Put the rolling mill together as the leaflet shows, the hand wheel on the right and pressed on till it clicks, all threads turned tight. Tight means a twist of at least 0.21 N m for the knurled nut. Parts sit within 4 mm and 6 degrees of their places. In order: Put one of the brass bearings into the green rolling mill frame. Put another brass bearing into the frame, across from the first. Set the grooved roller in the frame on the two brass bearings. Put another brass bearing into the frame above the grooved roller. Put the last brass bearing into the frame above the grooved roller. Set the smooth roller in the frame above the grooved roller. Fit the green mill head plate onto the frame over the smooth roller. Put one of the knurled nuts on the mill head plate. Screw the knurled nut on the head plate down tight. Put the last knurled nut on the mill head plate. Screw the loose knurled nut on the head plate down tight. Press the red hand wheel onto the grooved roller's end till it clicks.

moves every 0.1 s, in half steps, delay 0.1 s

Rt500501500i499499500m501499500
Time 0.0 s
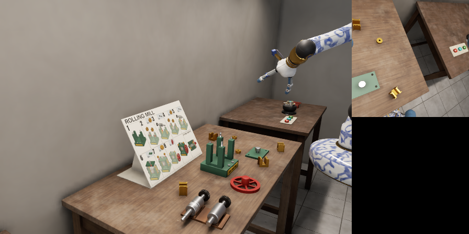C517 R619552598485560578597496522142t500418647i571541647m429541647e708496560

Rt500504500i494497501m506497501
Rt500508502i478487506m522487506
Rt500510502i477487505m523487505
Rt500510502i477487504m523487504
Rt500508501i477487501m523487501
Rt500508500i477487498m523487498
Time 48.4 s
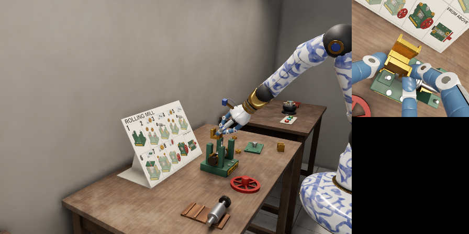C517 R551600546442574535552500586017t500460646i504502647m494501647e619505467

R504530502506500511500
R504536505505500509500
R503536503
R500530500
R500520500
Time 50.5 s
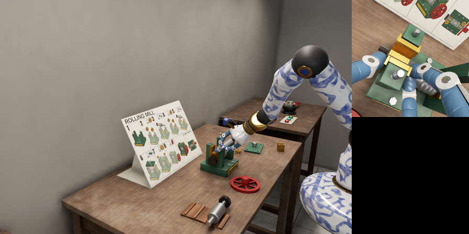C517 R552620546438569537552501586019t500458646i505501647m495501646e598519466

R500500500502500499500t500478499
Rt500498501m498502501
Rt500508501
R500500500t500511501i500501500
Rt500507500
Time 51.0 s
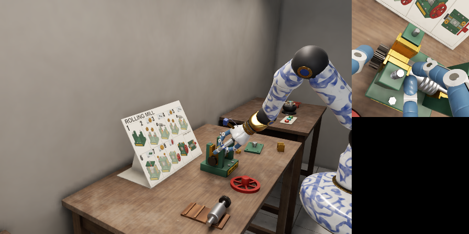C517 R552620546439570537552500586036t500445646i510505647m490506647e598520465

hold
hold
hold
R503468503
R505432506500502500500
R517408512499506498500
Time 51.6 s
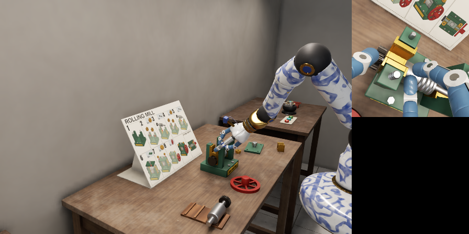C517 R552616547439570537552500585033t500449646i510506647m490506647e600518465

R528404518497514497500
R540408527497520497500
R551416533497522497500e618450527
R564428543499524496500e589468507
R573442551499528496500e542488479
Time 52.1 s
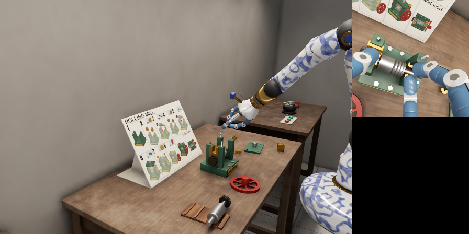C517 R562593553446572544564500577033t500449646i510506647m490506647e630500471

R581462555500532497500e501500463
R588478557502534496500e478508464
R592494559502536496500
R592508559503536497500
R591520557503536497500
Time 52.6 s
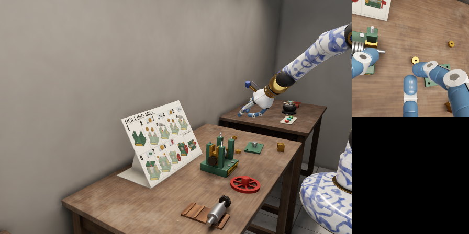C517 R585586568463572558583499555033t500449646i510506647m490506647e634499466

R590528556504536499500
R577532550504532499500
R565532542504528499500
R556530534504524499500
R556528534504524499500
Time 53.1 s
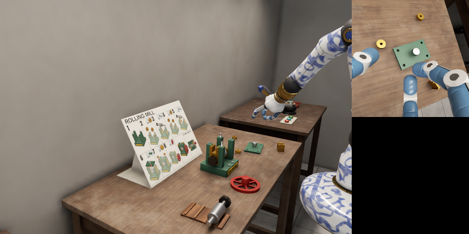C517 R606593581481570568595497530033t500449646i510506647m490506647e637498477

R557530538506524501500
R557534538506524501500
R565544542507526502500
R574554546508528504500
R575562547510528502500
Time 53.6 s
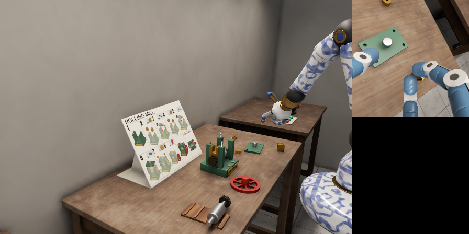C517 R623603592497566575600497507033t500449646i510506647m490506647e638500490

R574568546510526502500
R570574544510524502500e469548588
R564580541510522502500
R547576529507518502500
R532564517506512501500
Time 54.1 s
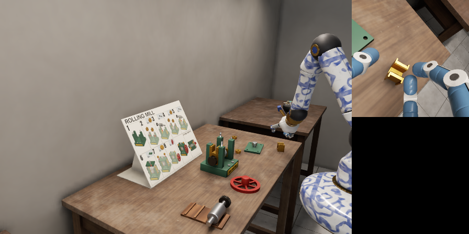C517 R641622604512560579599500486033t500449646i510506647m490506647e631511513

R516538507
R507514502
hold
hold
R503520497
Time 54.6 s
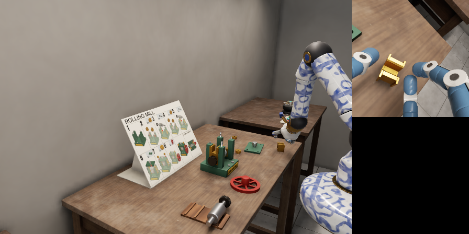C517 R644628605514558580598500482033t500449646i510506647m490506647e629518521

R508538494499502498500
R508548494
R506548495
R502542499
R497530500
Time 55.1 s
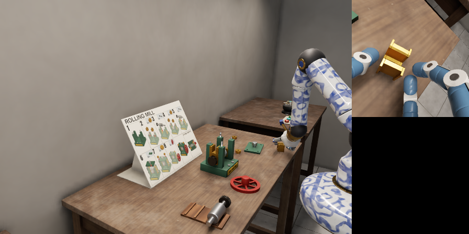C517 R646639604516559579598499481033t500449646i510506647m490506647e627525528

R497516500
hold
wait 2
R500500500t500505500i496497500m505497500
R500502500
Rt500505500i496497500
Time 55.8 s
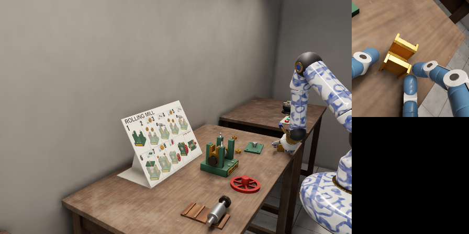C517 R645642604516559579598499481032t500450646i510506647m491505647e626528530

R498502501t500505500i496498500m504498499
R497500500t500505500
R497500500t500505500i496499499
Rt500505500
R498500501i492496496m507496496
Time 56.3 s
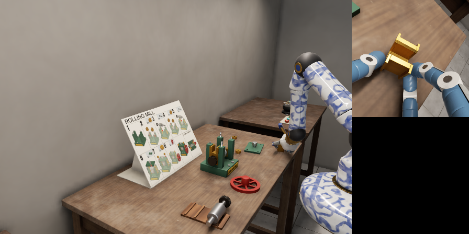C517 R645642604516559579598499481022t500458647i507503648m494503648e626528530

Rt500513497i481490487m518490487
Rt500522493i472484477m527485477
Rt500524492i470484474m530484474
Rt500524492i470484475m530484475
R499496498
R493480495498498501500
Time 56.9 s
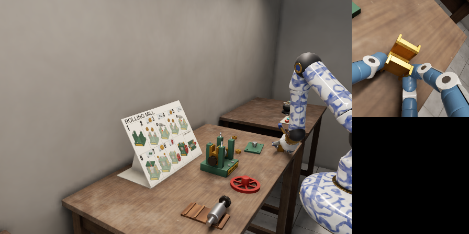C517 R645642605516559579598499481017t500461646i505502647m495502646e626529531

R482462491498494501500
R458450480497486500500
R434446466494478499500
R423444462493470501500
R423446462493466501500
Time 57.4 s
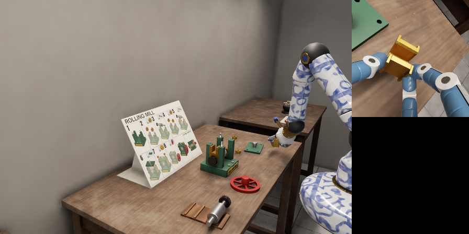C517 R634632599506562579600499494017t500461646i504502647m494502647e627519522

R425448466494464499500
R428448466494464499500
R432450468496464501500
R436452469496462501500
R438454471497462503500
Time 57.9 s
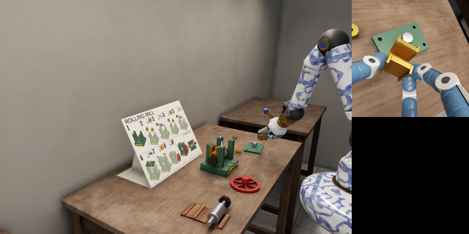C517 R614619590481566573597499526017t500461646i504502647m494502647e635507507

R438452471498462501500
R436454469500462503500
R433454469501464504500
R432456470501464504500
R428456469502462506500
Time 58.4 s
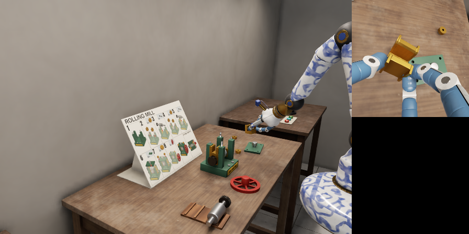C517 R596607582458566562583500556017t500461646i504502647m494502647e644502499

R424458467502462506500
R420460462505464506500
R412468459505466506500
R412482459505468506500
R432504470502476506500e477510519
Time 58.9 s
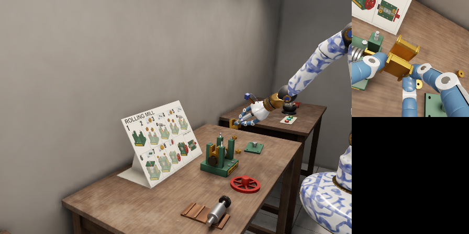C517 R574598572438562548561500579017t500461646i504502647m494502647e648500497

R458522480502486506500e473512524
R480518488
R495506497
hold
hold
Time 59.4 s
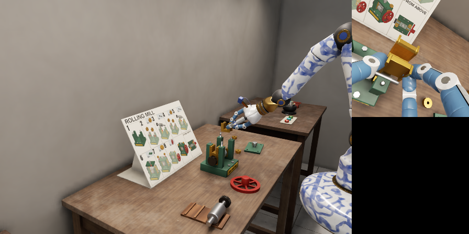C517 R566601568432560543554500584017t500461646i504502647m494502647e644502501

R499514496505500506500
R499530493510500512500
R500540497509500508500
R503540500
R502532499
